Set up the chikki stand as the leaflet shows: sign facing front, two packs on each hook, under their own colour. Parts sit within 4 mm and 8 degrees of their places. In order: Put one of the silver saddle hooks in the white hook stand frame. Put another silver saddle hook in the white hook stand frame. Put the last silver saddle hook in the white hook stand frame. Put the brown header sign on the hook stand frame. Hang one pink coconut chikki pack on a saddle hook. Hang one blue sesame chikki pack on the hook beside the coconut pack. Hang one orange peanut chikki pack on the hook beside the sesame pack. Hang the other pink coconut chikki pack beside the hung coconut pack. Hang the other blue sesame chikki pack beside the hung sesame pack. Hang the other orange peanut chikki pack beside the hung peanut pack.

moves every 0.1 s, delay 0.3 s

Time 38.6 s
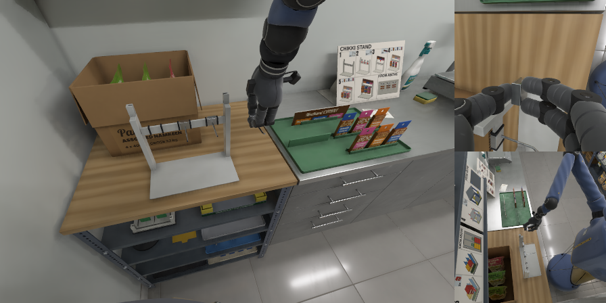C545 R519581369493595531523532408009t500467677i515499670m485498670e622467303

R444489492e455491514
R443492494e453493514
R442494495
R443497497
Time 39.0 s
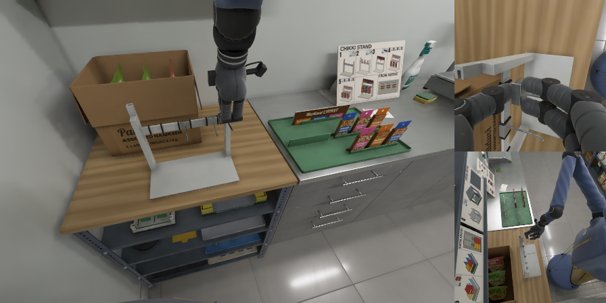C545 R493574364493595531523532408009t500467677i515499670m485498670e598459309

R444498499
R446501499e451502511
R447503499e453502509
R451505500e456505509
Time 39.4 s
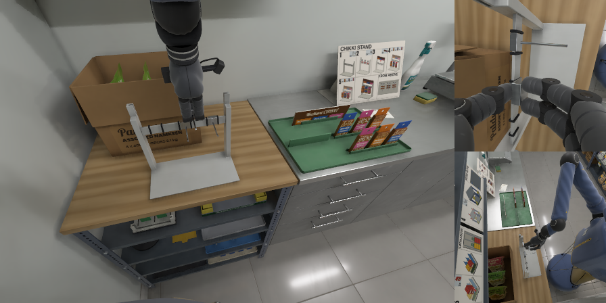C545 R469573363493595531523531408009t500467677i515499670m485498670e576458315

R457507501
R470511501
R484512501
R495508501
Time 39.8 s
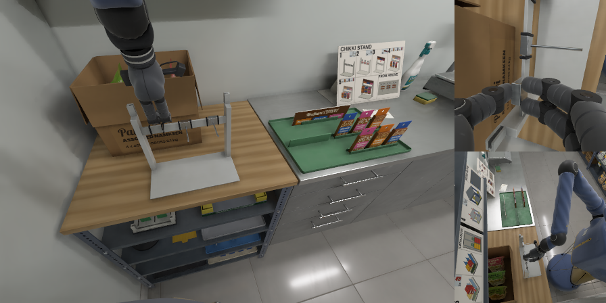C545 R449575364493595530523531408009t500467677i515499670m485498670e556459319

hold
hold
R500498498
hold
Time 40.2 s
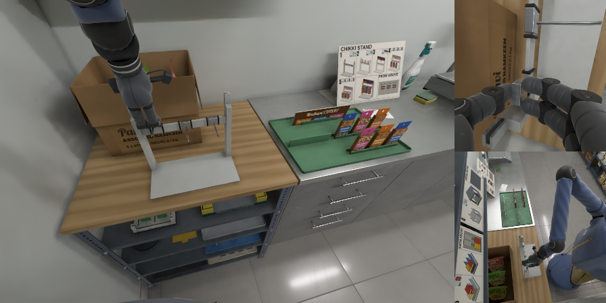C545 R445579365493595531523531408009t500467677i515499670m485498670e552461320

hold
R500503500
R500506500
R500507500
R500506499501500500500
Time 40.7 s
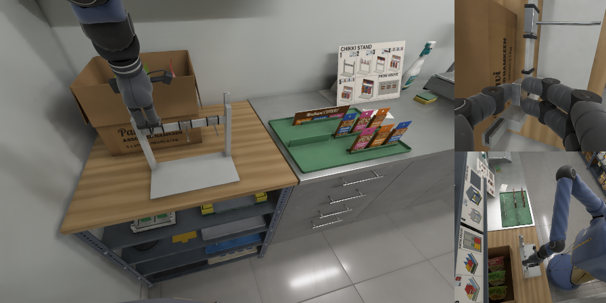C545 R445579364492595531523532408009t500467677i515499670m485498670e552461321

R500504499
hold
hold
R499498499
